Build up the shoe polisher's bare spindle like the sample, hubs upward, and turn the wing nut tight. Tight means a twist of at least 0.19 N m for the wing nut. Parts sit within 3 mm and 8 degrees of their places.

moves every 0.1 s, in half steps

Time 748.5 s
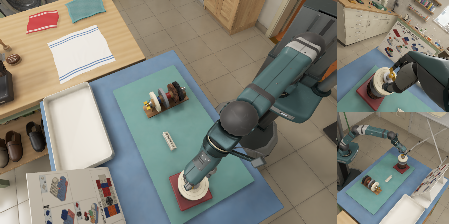C563 R516642265509599485415500447030t516516624i515578625m506543574e596605353

R538500499
R537500515500498500500
R529498526
R513498531500502500500
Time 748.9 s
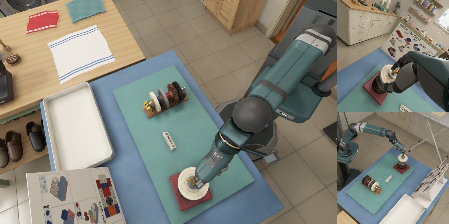C563 R524641267509599485417500445030t516516624i515578625m506543574e602601357

R502502532500504500500
R493500528500504500500
R488500519500504500500
R491500509
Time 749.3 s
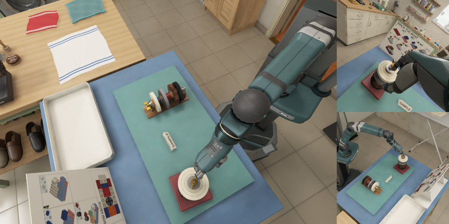C563 R523641272509598485415499447030t516516624i515578625m506543574e604599361

hold
hold
hold
R505500485501498498500
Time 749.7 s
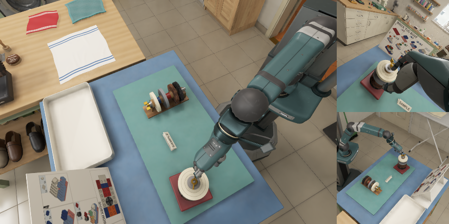C563 R523641273509598485415500447030t516516624i515578625m506543574e604599361

R511500470500496500500
R497500453500494500500
R477500452
R455502473500502500500
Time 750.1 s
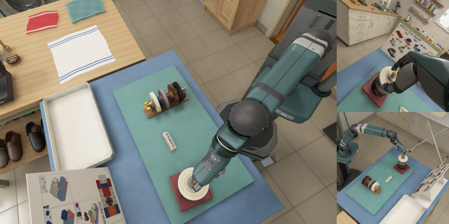C563 R520642264510599486417500445030t516516624i515578625m506543574e599603355

R445502501500508500500
R460498536499510502500
R483500556499508502500
R520498557
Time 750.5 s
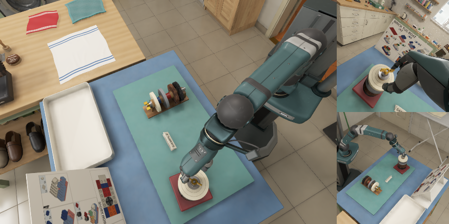C563 R514642271508599485413500450030t516516624i516579625m506543574e596604355

R546500541500500500500
R557500507501494498500i499498500
R551500474501490498500i499496500
R522500448500490500500i500495500
